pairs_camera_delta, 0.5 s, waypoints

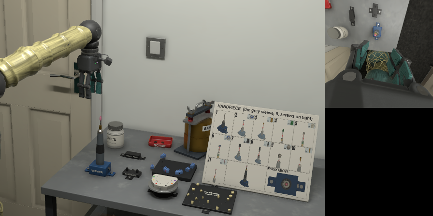R -275 -63 1745, -4 94 34, -43 29 -85, 60. Base. Camera 896, 5 -94 -34

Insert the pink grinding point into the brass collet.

position x=-75 y=-3 z=-4 rotation rx=-0.5 ry=-0.2 rz=+0.7 grip=+10 | base forward=+0 left=+0 turn_left=+0.0
